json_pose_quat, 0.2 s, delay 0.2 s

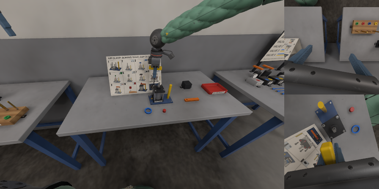R 708 -11 202, 0 0 -100, -100 7 0, 17. L 545 657 448, 0 0 -100, 0 100 0, 110. Base. Camera 144 14 508, 76 8 -65, 10 -99 0
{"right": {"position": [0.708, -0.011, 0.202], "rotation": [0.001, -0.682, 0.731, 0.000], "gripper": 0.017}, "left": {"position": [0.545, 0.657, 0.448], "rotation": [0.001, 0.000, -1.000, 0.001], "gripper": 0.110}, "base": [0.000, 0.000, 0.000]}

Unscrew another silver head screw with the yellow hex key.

{"right": {"position": [0.708, -0.013, 0.201], "rotation": [0.000, -0.672, 0.741, 0.001], "gripper": 0.000}, "left": {"position": [0.546, 0.655, 0.448], "rotation": [0.001, 0.000, -1.000, 0.000]}}
